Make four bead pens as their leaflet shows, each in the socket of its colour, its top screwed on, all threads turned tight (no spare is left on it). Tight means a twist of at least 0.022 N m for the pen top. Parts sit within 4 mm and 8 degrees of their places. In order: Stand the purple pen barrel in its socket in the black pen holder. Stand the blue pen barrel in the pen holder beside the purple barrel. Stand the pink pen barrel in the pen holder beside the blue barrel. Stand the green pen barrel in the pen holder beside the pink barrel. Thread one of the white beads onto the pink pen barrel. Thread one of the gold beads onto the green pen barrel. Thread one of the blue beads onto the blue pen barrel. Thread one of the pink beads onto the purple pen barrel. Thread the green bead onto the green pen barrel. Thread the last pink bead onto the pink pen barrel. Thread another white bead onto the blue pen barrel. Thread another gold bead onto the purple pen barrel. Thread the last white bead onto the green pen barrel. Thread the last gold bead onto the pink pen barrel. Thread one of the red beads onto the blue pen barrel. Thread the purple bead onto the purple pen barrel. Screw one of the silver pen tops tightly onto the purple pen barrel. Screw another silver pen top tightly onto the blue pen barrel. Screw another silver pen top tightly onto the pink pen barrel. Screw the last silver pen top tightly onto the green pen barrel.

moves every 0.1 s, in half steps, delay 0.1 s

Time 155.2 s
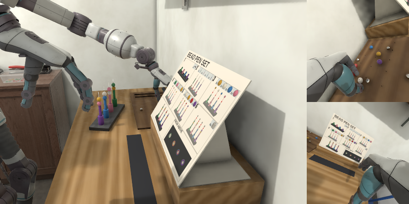C522 R446549373501600500600499499119t521486652i530630654m506630655e341475289 L514614540500600500411500546018t521468654i523415655m508446593e395519597

hold
hold
L500486500
L500472500
L502466500e500480510
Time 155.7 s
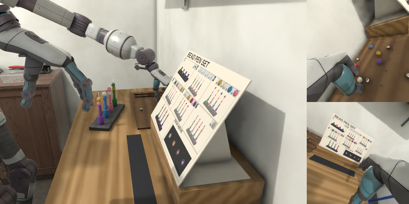C522 R446549373501600500600499499119t521486652i530630654m506630655e341475289 L514613540500600500411500545018t521468654i523415655m508446593e395518598

L500474500
L500484500
hold
hold
hold
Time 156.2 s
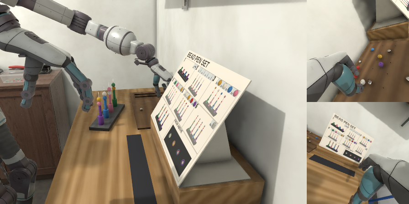C522 R446549373501600500600499499119t521486652i530630654m506630655e341475289 L514608540500600500411500545018t521468654i523415655m508446593e395516599

L500500500500508500500
L500500500500516500500
L500500500500524500500
L500500500500530500500
L502500500500532500500
